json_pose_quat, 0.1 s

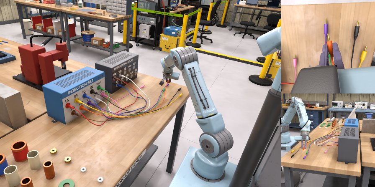R 496 -464 951, 11 -49 -86, -98 -21 0, 11. Camera 37 811 1596, 40 -77 -50, -87 -49 6
{"arm": {"position": [0.496, -0.464, 0.951], "rotation": [0.162, 0.750, -0.608, 0.204], "gripper": 0.011}}

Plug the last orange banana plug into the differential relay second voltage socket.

{"arm": {"position": [0.532, -0.443, 0.956], "rotation": [0.138, 0.815, -0.518, 0.220], "gripper": 0.000}}
